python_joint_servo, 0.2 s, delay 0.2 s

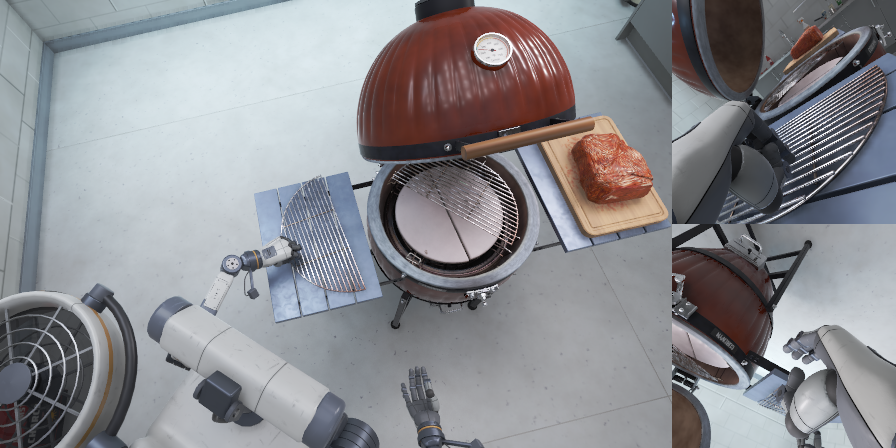R joints -44 13 33 113 91 -59 97, 287 -260 937, 80 59 9, 6 6 -100, 41, tips 21 44 80, 21 100 125, 4 99 125, -13 101 122, -38 122 87. L joints -18 20 16 94 -88 47 99, 396 235 876, 43 -28 -86, -72 47 -51, 0, tips 21 -44 80, 17 -48 125, 6 -44 74, -10 -40 66, -22 -38 60. Torso joints 690. Camera 144 -170 2108, 30 27 -91, 53 -84 -7
right.servo_j([-0.776, 0.230, 0.570, 1.965, 1.590, -1.032, 1.686])
right.gripper.move(0.041)
right.move_thumb(0.021, 0.044, 0.080)
right.move_index(0.021, 0.100, 0.125)
right.move_middle(0.004, 0.099, 0.125)
right.move_ring(-0.013, 0.101, 0.122)
right.move_little(-0.038, 0.122, 0.087)
left.servo_j([-0.319, 0.354, 0.278, 1.643, -1.544, 0.817, 1.737])
left.gripper.move(0.000)
left.move_thumb(0.021, -0.044, 0.080)
left.move_index(0.017, -0.048, 0.125)
left.move_middle(0.006, -0.044, 0.074)
left.move_ring(-0.010, -0.040, 0.066)
left.move_little(-0.022, -0.038, 0.060)
torso.move(0.690)

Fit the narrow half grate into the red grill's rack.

right.move_ring(-0.013, 0.100, 0.122)
left.servo_j([-0.293, 0.359, 0.282, 1.594, -1.525, 0.829, 1.703])
left.move_ring(-0.010, -0.040, 0.067)
